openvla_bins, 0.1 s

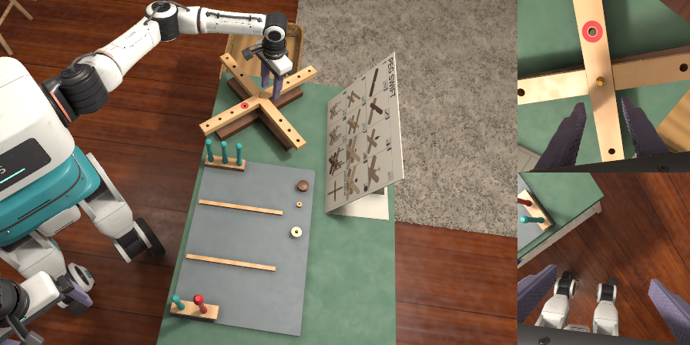R -391 286 795, -2 47 88, -78 55 -31, 128. L 38 -268 1352, -3 48 88, -56 -73 38, 50. Base. Camera 1172, 2 -47 -88

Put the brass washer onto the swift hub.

128 128 128 128 128 128 255 130 130 113 128 128 128 100 128 128 128
